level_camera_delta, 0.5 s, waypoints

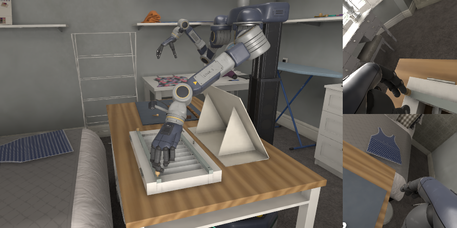R -32 163 1741, 0 100 0, -100 0 -10, 96, tips 15 -12 123, 21 106 124, 4 106 125, -13 107 122, -28 104 102. L -37 407 713, -1 100 -1, 48 1 88, 20, tips 14 -29 124, 23 -64 124, 6 -65 125, -10 -40 66, -21 -39 60. Base. Camera 490, -1 31 95, 100 2 0

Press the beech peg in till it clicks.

R499500499500500500500 L501517504501500499502t500500500i501496501m500500500r500500500l500500500 B500500500
